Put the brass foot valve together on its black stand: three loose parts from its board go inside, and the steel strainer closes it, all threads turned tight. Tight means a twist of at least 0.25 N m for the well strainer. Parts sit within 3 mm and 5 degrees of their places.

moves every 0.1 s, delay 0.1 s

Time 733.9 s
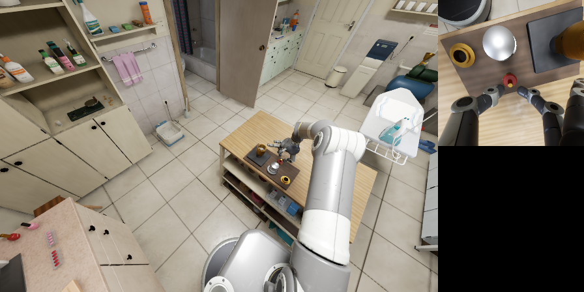C552 R612707389497600506454494589024t500476675i530622659m500523678r470624657e585579312

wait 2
R500505500
R500510500
R500512500
R500510501
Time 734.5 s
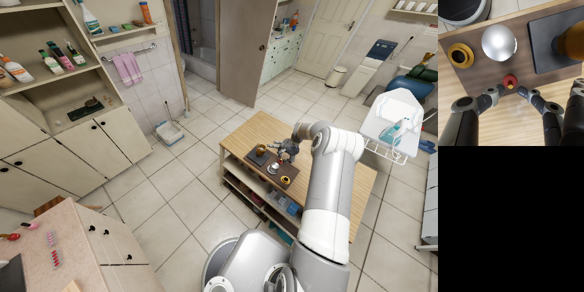C552 R612710389497600505454494589024t500476675i530622659m500523678r470624657e585581313

R500509500
R500507500
hold
R500501500
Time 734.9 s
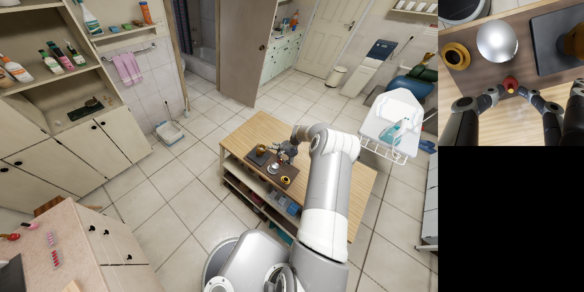C552 R612714389497600506454494589024t500476675i530622659m500523678r470624657e585584313

hold
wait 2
Rt500504500i500502498m500496500
hold
Rm500496500
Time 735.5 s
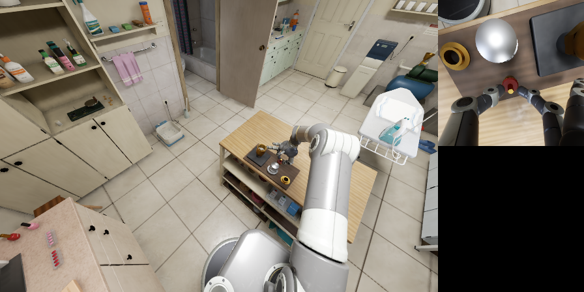C552 R612714389497600506454494589021t500477675i530622660m500521678r470624657e585584313

Rt500504500i500503497m500496500
Rt500504500m500496500
Rt500504500m500496500
Rt500504500m500496500
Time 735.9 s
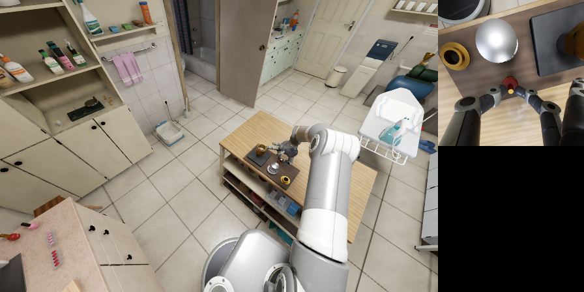C552 R612714389497600506454494589012t500481675i530621660m500516678r470624657e585584313

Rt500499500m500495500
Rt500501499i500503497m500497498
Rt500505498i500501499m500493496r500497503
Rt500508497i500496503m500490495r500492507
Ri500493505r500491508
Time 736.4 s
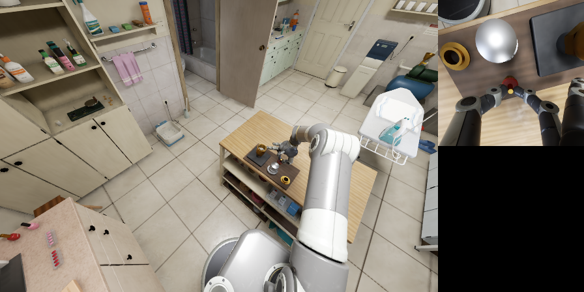C552 R612714389497600506454494589008t500482675i530618663m500514677r470621660e585584313

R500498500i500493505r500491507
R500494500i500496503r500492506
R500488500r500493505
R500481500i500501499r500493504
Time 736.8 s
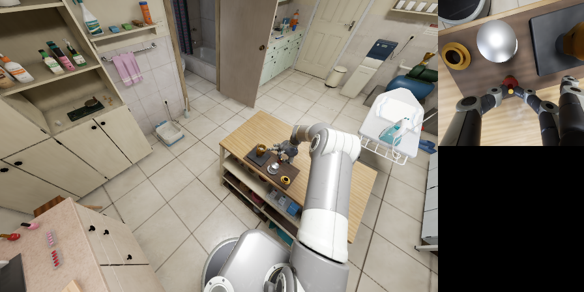C552 R612711389497600506454494589007t500483675i530608670m500513677r470611668e585582313

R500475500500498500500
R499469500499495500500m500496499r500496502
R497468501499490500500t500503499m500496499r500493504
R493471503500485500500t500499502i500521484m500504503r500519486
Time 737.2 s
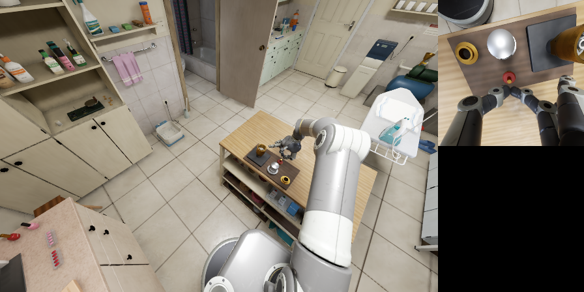C552 R612699390497600505447494585000t500487674i530603673m500507675r470604672e584574310

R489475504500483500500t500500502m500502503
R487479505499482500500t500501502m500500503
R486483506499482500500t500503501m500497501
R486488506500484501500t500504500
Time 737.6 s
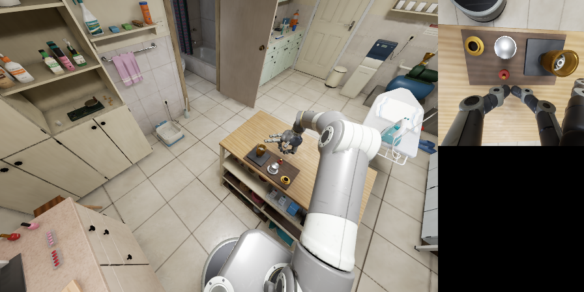C552 R606689392496600504426494567000t500487676i530624658m500509678r470624658e583570308

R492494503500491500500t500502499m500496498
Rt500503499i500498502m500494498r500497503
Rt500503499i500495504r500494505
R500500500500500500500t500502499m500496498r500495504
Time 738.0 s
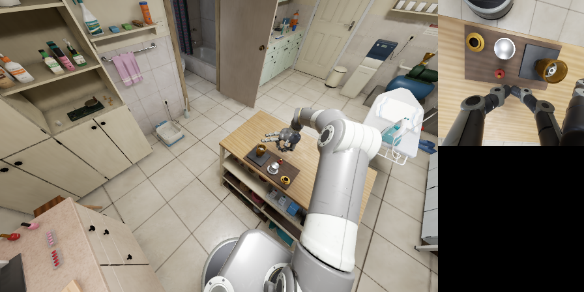C552 R604687392496600504421494560000t500488676i530622659m500508678r470622660e583569307

R500499500t500497499i500499500m500503499r500499500
R500496500t500490500i500504497m500511500r500504496
R500491500t500488500i500505496m500514500r500506495
R503494499500503500500
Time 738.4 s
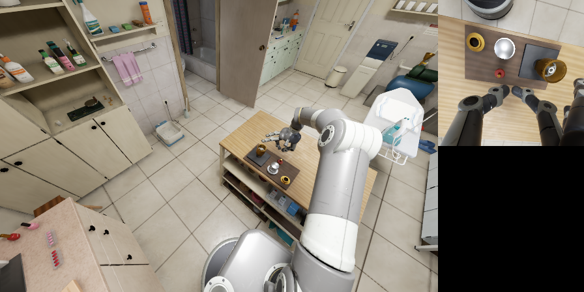C552 R604685393496600504421494561016t500479676i530624657m500519678r470624657e583568307

R508505496500507500500
R512515495500511500500
R511516496500512501500
R508515496500512501500
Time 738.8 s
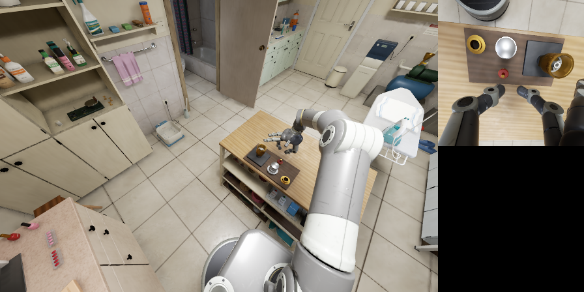C552 R608690391496600504430494571023t500476676i530625657m500522678r470625657e584570307

R508515496500512500500
R507518497500510500500
R506523498500509500500
R506525498500506500500
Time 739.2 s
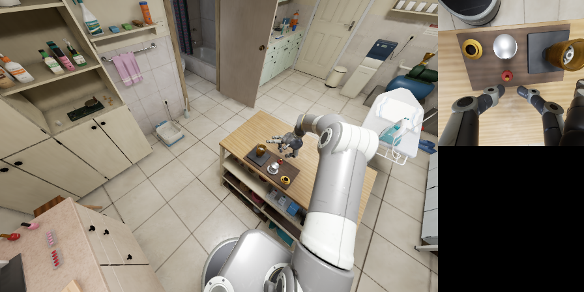C552 R611698390496600505443494582023t500476676i530625657m500522678r470625657e585574309

R503524498
R501518500
R500512500
R500506500
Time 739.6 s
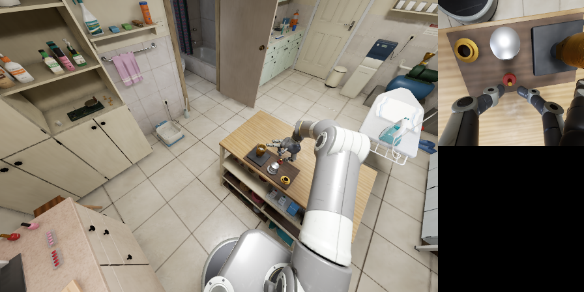C552 R612707389496600505444494583023t500476676i530625657m500522678r470625657e587579311

hold
R500500500500501499500
R500500500
R500500500500500500500
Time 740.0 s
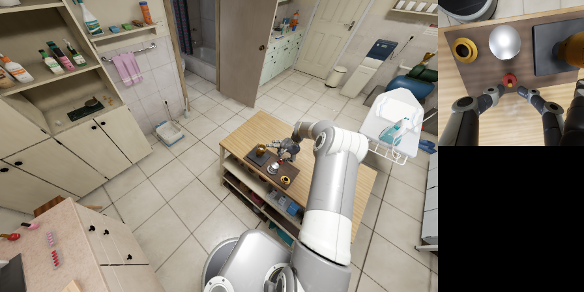C552 R612707389497600505445494583023t500476676i530625657m500522678r470625657e586579311

hold
hold
hold
R500505500
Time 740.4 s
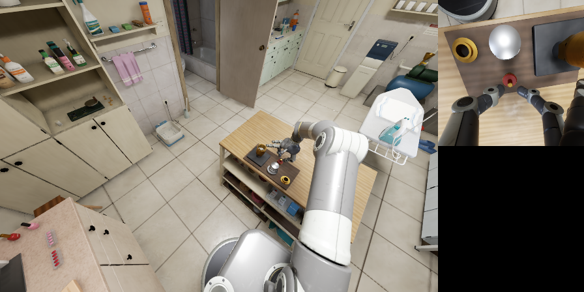C552 R612707389497600505445494583023t500476676i530625657m500522678r470625657e586580311

R500510499
R500512499
R500511500
R500510500
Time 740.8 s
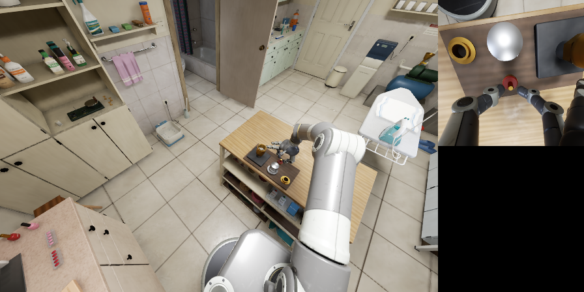C552 R612712389497600505445494583023t500476676i530625657m500522678r470625657e587583312

R500507500
R500503500
R500501500
hold
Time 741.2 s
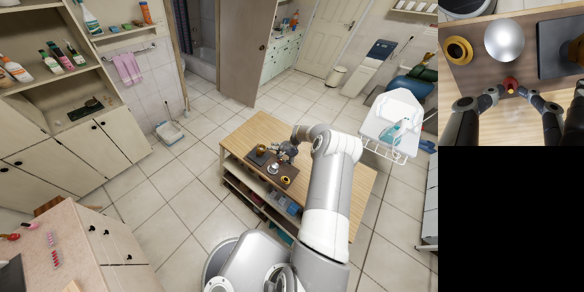C552 R612714389497600505445494583023t500476676i530625657m500522678r470625657e587584313

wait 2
Rt500505500m500495500
hold
Rt500505500m500495500
Rt500505500m500495500
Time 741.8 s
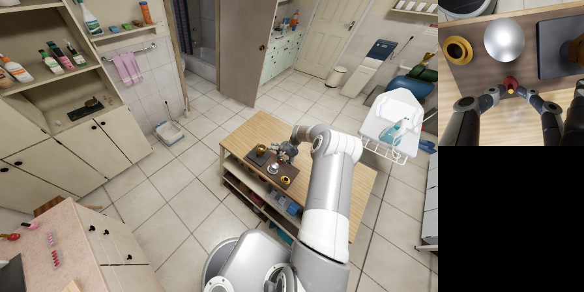C552 R612714389497600505445494583016t500479676i530625657m500518678r470625657e587584313

Rt500505500m500495500
Rt500505500m500495500
Rt500501499m500498499
Rt500503498i500498502m500494497r500497503
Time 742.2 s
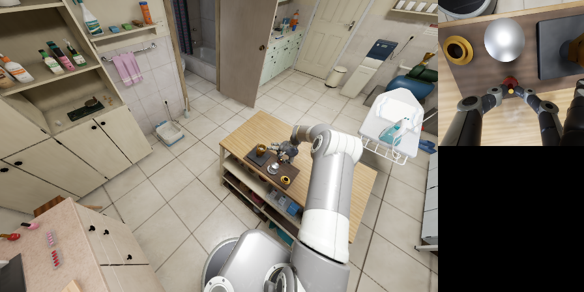C552 R612714389497600505445494583009t500483676i530625657m500515679r470625657e587584313

Rt500506497i500494505m500490495r500493506
Rt500508497i500492507m500489495r500493506
R500498500i500492506r500492506
R500494500i500492506r500492506
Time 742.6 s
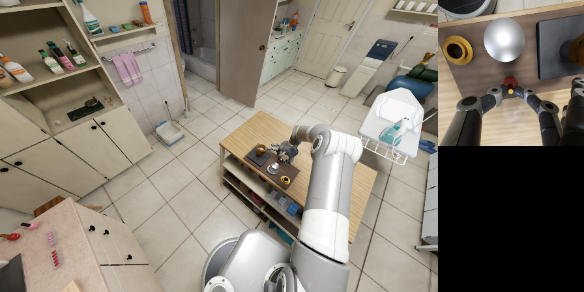C552 R612714389497600505445494583008t500483676i530617663m500514677r470617663e587584313

R500488500i500492506r500492506
R500482499i500492505r500492505
R500474500500498500500i500492505r500492505
R499468500500495500500i500494504r500492505
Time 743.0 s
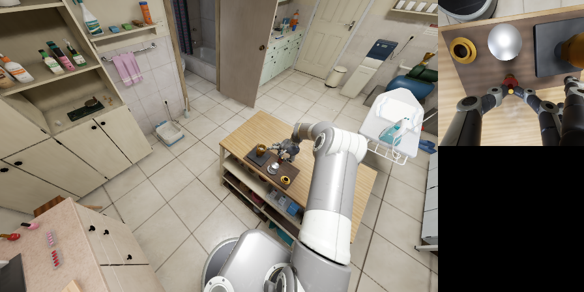C552 R612706389497600505444494582007t500483675i530607670m500514677r470607670e586579311

R497467501500491500500i500493504r500492505
R493470503500486500500
R489475505499483500500i500498501
R487480505499483500500i500498501r500499500
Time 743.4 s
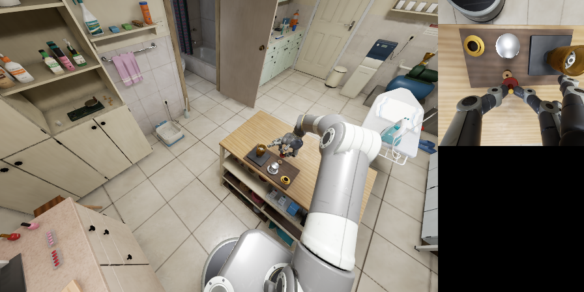C552 R609693390496600504428494570007t500483675i530601674m500514677r470600675e585571308

R486483506500483501500
R485486506500483500500
R484488506500483500500i500498501m500490496r500497501
R483489507500483500500
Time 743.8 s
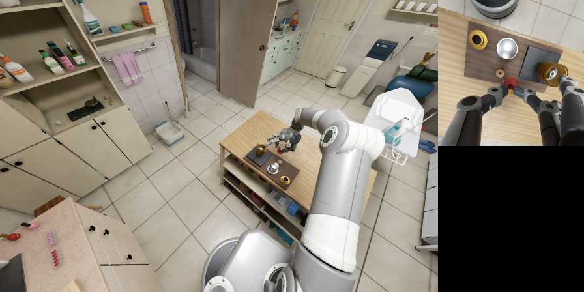C552 R602686393495600503413494548007t500483675i530599675m500514677r470598675e584569307

R484490507500483500500r500496501
R483492507499483500500
R482493507499483500500
R480494508500483500500
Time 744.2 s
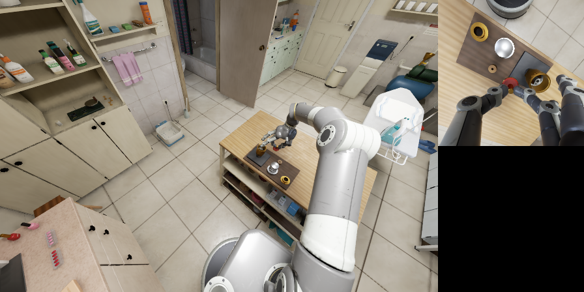C552 R595682396494600501403494523007t500483675i530598675m500514677r470594676e582570308

R479495508500483500500
R478495509500483500500
R476497510500484500500
R473500510500485500500
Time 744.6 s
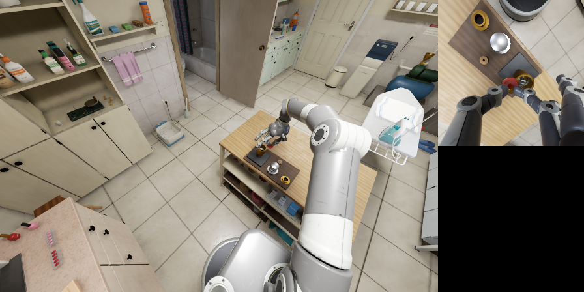C552 R585681400494600500400494497007t500483675i530598675m500514677r470594676e578571310

R476503509500489500500
R483509507
R491511504
R497509501
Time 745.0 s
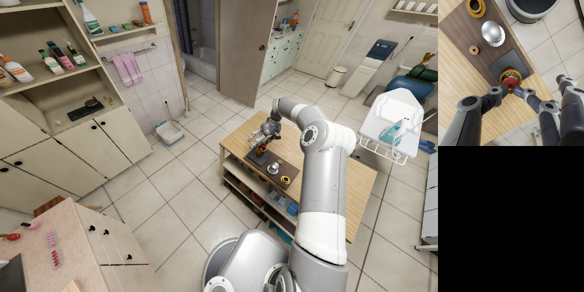C552 R577684403495600499401494487007t500483675i530598675m500514677r470594676e575575313

R499505500
hold
R500501500
hold
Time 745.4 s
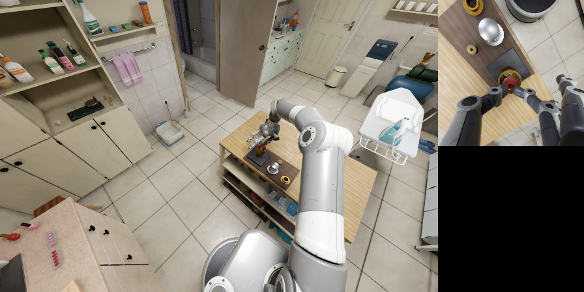C552 R577685403494600499401494487007t500483675i530598675m500514677r470594676e575576314

hold
hold
R500502499
R500506499501500501500
R500508499
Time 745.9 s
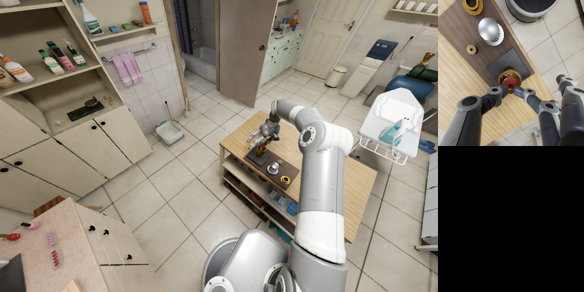C552 R577686403494600499401494487007t500483675i530598675m500514677r470594676e576576314

R501508500
R500507500
R500507500
R500508500
